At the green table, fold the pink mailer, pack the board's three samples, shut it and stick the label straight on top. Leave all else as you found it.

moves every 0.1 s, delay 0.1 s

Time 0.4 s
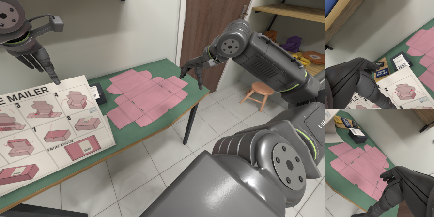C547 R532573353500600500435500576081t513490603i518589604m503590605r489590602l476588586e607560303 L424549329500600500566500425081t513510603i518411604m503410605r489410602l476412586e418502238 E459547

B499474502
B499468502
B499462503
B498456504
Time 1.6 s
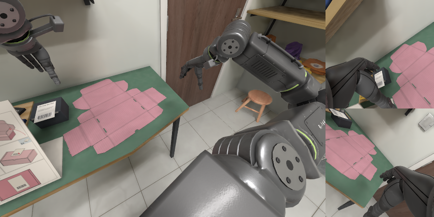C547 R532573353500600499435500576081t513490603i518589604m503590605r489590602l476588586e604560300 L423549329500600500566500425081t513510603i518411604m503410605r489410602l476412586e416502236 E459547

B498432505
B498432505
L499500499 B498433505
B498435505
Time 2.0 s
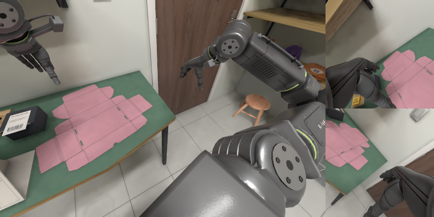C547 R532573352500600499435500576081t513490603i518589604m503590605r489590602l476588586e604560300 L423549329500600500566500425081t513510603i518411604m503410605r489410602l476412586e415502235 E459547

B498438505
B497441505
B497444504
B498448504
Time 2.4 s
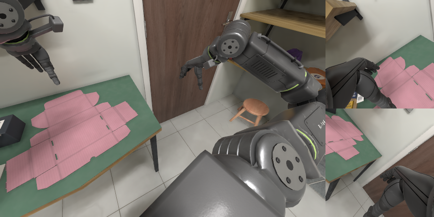C547 R532573352500600499435500576081t513490603i518589604m503590605r489590602l476588586e604560300 L423549329500600500566500425081t513510603i518411604m503410605r489410602l476412586e416502235 E459547

B499453503
B499459503
B499465503
B499471503
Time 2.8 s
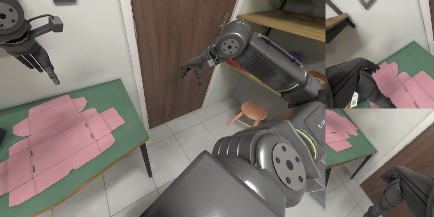C547 R531573352500600499435500576081t513490603i518589604m503590605r489590602l476588586e605560301 L423549329500600500566500425081t513510603i518411604m503410605r489410602l476412586e416502236 E459547

B499477502
B499483501
B499490500
hold
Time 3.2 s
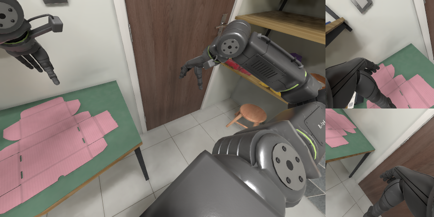C547 R531573352500600499435500576081t513490603i518589604m503590605r489590602l476588586e606560302 L423549329500600500566500425081t513510603i518411604m503410605r489410602l476412586e417502237 E459547

hold
hold
hold
hold
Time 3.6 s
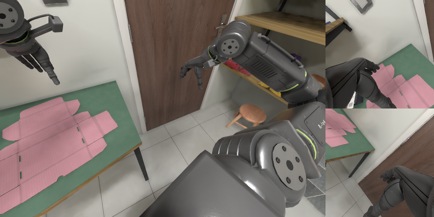C547 R532573352500600500435500576081t513490603i518589604m503590605r489590602l476588586e607560303 L423549329500600500566500425081t513510603i518411604m503410605r489410602l476412586e418502238 E459547

hold
hold
hold
hold
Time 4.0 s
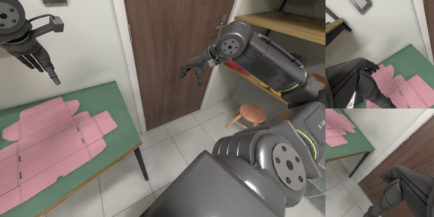C547 R532573352500600499435500576081t513490603i518589604m503590605r489590602l476588586e607560302 L423549329500600500566500425081t513510603i518411604m503410605r489410602l476412586e418502237 E459547

R500495499e500496500 L500495499e501496501
R500489499e500489500 L501489499e501490501
R500480499e500481500 L500481499e500482501
R500473498e500474501 L500473498e500476501
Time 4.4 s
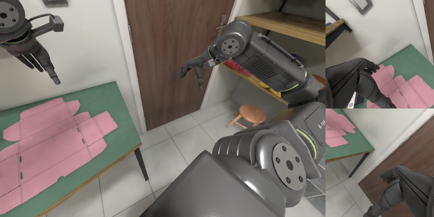C547 R532573352500600499435500576081t513490603i518589604m503590605r489590602l476588586e607560303 L423549329500600500566500425081t513510603i518411604m503410605r489410602l476412586e418502237 E459547

R500466498e499471503 L500466498e501472501
R500465498e499470503 L500465498e501471501
R500466499e499470502 L500466498e501471501
R500469499e499471501 L500469498e501471501
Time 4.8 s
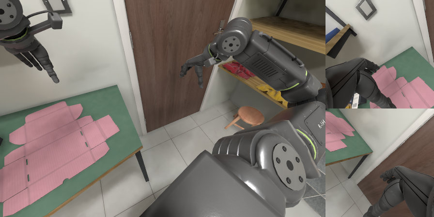C547 R532571352500600500435500576081t513490603i518589604m503590605r489590602l476588586e607561303 L423548329500600500566500425081t513510603i518411604m503410605r489410602l476412586e418503237 E459547

R500470499e500471501 L500470498e500472501
R500472498e500472500 L500472498e500472501
R500470498e500470500 L500470498e500472501
R500470498e500470500 L500470498e501472501
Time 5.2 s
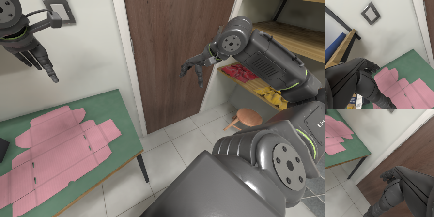C547 R532571352500600500435500576081t513490603i518589604m503590605r489590602l476588586e606561303 L423548329500600500566500425081t513510603i518411604m503410605r489410602l476412586e418503237 E459547

R500472498e500472500 L500472499e501473502
R500472498e500472500 L500472499e501473502
R500472499e500473500 L500473499e500473502
R500471499e500471500 L500472498e500472501
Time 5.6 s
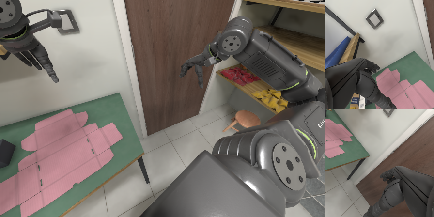C547 R532571352500600499435500576081t513490603i518589604m503590605r489590602l476588586e607561303 L423547329500600500566500425081t513510603i518411604m503410605r489410602l476412586e419503237 E459547

R500471499e500472500 L500472498e500472501
R500474498e500472499 L500474498e500472501
R500479498e501475498 L500479498e499475502
R500487498e501483498 L500487498
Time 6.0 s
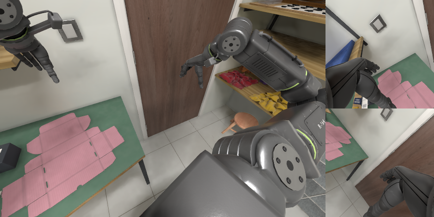C547 R532572352500600500435500576081t513490603i518589604m503590605r489590602l476588586e607561303 L423548329500600500566500425081t513510603i518411604m503410605r489410602l476412586e418503237 E459547

hold
L499497498
hold
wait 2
E505501
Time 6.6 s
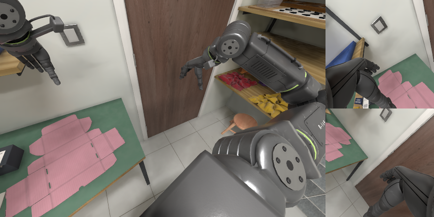C547 R532573352500600499435500576081t513490603i518589604m503590605r489590602l476588586e607561302 L423549329500600500566500425081t513510603i518411604m503410605r489410602l476412586e418502237 E459547

E526506
E558513
E592520
E616525
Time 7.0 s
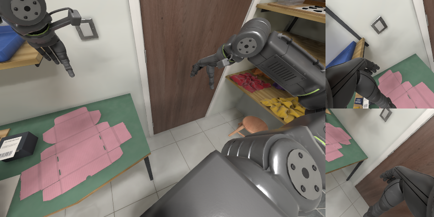C549 R547572348500600500445500583081t513490603i518589604m503590605r489590602l476588586e615560289 L437549339500600500556500417081t513510603i518411604m503410605r489410602l476412586e420502248 E466549

E623527
E611524
E581518
hold
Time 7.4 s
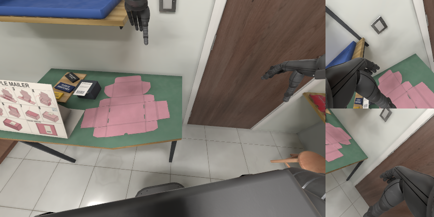C555 R598570316500600500490500599081t513490603i518589604m503590605r489590602l476588586e631558232 L495547359500600500511500401081t513510603i518411604m503410605r489410602l476412586e439499286 E494555

hold
hold
hold
hold
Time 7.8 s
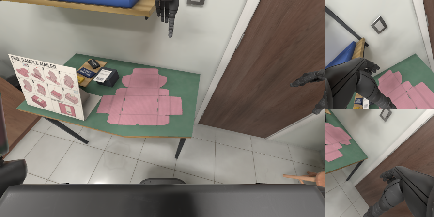C556 R607570305500600500501500600081t513490603i518589604m503590605r489590602l476588586e630557218 L510546359500600500500500400081t513510603i518411604m503410605r489410602l476412586e445499294 E500556

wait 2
L492518489
L483536481499501500500
L471551482498501500500e470507501
R498498499 L460555489e466512503
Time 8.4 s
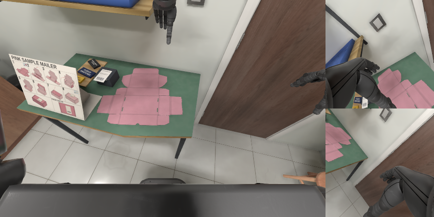C556 R607570305499600500501500600081t513490603i518589604m503590605r489590602l476588586e630557218 L507552356500600500499500400081t513510603i518411604m503410605r489410602l476412586e443499294 E500556

L453556498497501500500e465516504
L450556503497502500500e464520505
L449555505e464525506
L449555506498502500500e459534507
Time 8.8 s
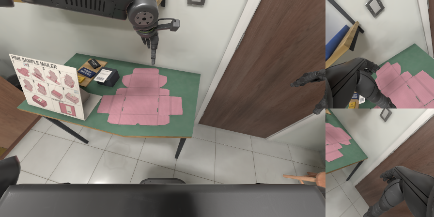C556 R607570305499600500501500600081t513490603i518589604m503590605r489590602l476588586e630557218 L494570356500600497498497400081t513510603i518411604m503410605r489410602l476412586e432503295 E500556

L448555506498501500500e458539506
L448555506498501500500e457547505
L447555506e459546501
L447555506499501500500e459550498
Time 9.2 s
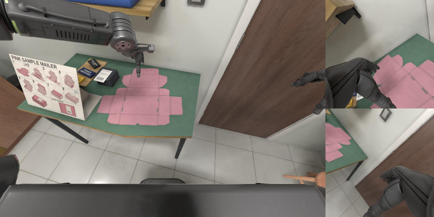C556 R607569305499600500501500600081t513490603i518589604m503590605r489590602l476588586e630557218 L478587358500600495496495400081t513510603i518411604m503410605r489410602l476412586e419514296 E500556

L447555506499501500500e465546496
L448555506499501500500e467547493
L448555506499501500500e471544491
L448555506499501500500
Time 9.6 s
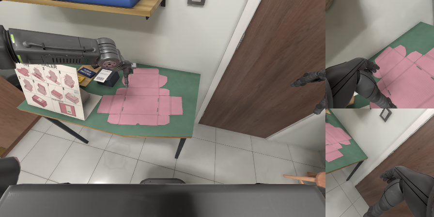C556 R607569305499600500501500600081t513490603i518589604m503590605r489590602l476588586e631557218 L462605361500600493495493400081t513510603i518411604m503410605r489410602l476412586e407529295 E500556

L447555506499501501500e479540490
L447555506499501501500e483540491
L447555506
L447555506499500500500
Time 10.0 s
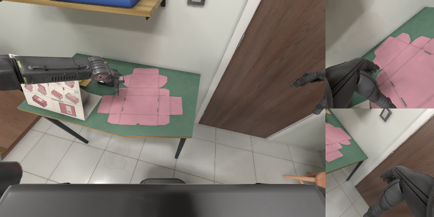C556 R607570305499600500501500600081t513490603i518589604m503590605r489590602l476588586e631558218 L446622363499600492494492401081t513510603i518411604m503410605r489410602l476412586e400542292 E500556

L448555506499501500500
L449555506499501500500e499532497
L455557505e503536499
L463557504e509537504
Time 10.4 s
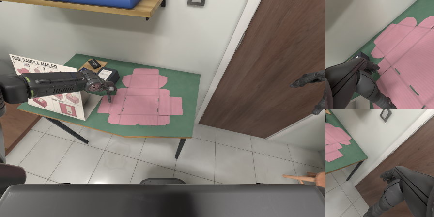C556 R607570305500600500501500600081t513490603i518589604m503590605r489590602l476588586e631557218 L430640365500599490493490401081t513510603i518411604m503410605r489410602l476412586e398553291 E500556

L476542503
L487524501
hold
L499502499500500500500
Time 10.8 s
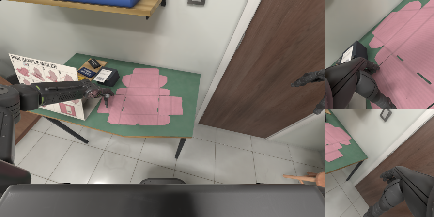C556 R607569305500600500501500600081t513490603i518589604m503590605r489590602l476588586e631557218 L422653366500599490493490401081t513510603i518411604m503410605r489410602l476412586e400561291 E500556

hold
hold
hold
hold
R500500499
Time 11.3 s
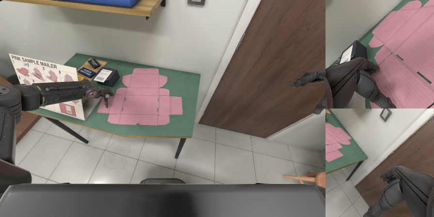C556 R607569305500600500501500600081t513490603i518589604m503590605r489590602l476588586e631557218 L422653366500599490493490401081t513510603i518411604m503410605r489410602l476412586e400562291 E500556

R501502499500501501500
R503505501500502503500
R505509502500503505500e499508499
R507513504500504507500e498512501
R508517505500505509500e497517501
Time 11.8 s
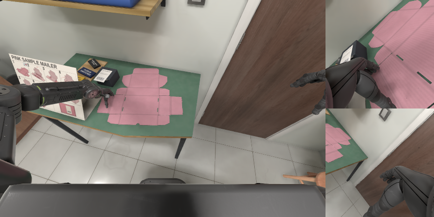C556 R608571306497600500502500600081t513490603i518589604m503590605r489590602l476588586e631558218 L422653366500599490493490401081t513510603i518411604m503410605r489410602l476412586e400562291 E500556

R509521507500506511500e497520500
R508527509500507512500e496523501 L500499499
R506532511500507514500e495526502
R503538514500507516500e493531505
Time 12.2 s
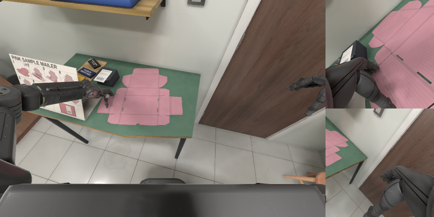C556 R610577308486599500508501600081t513490603i518589604m503590605r489590602l476588586e629564218 L422653366499599490493490401081t513510603i518411604m503410605r489410602l476412586e400562291 E500556

R499543517500506517500e491535509
R493548521499506518500e490538513
R485552525499504519500e488539518
R475555529498503519500e486540523
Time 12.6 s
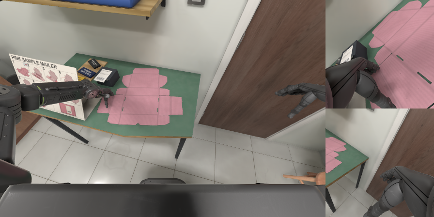C556 R610590313469595501515504599081t513490603i518589604m503590605r489590602l476588586e627574220 L422653366499599490493490401081t513510603i518411604m503410605r489410602l476412586e400562291 E500556

R463557533498501519500e484541529
R451558537498499518500e482540535
R439556540498496517500e480538542
R428552542498493515500e478534548
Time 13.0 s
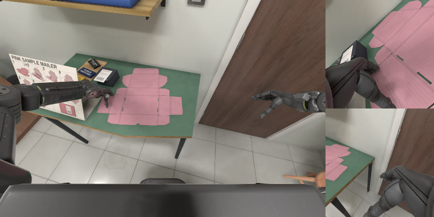C556 R600607323450586499515510598081t513490603i518589604m503590605r489590602l476588586e623586228 L422653366499599490493490401081t513510603i518411604m503410605r489410602l476412586e400562291 E500556

R418548541497491513500e476530554
R410543540498488510500e474524558
R404537536499486506500e472517561
R402532532500484502500e472510563
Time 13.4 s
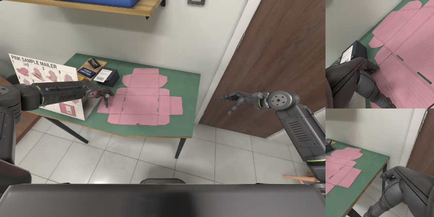C556 R576623336438578491504515599081t513490603i518589604m503590605r489590602l476588586e616596243 L422653366499599490493490401081t513510603i518411604m503410605r489410602l476412586e400562291 E500556

R403527527501483498500e471502565
R409524522502482495500e471495565
R417521518503481491500e472487563
R428519515505481488500e472481561
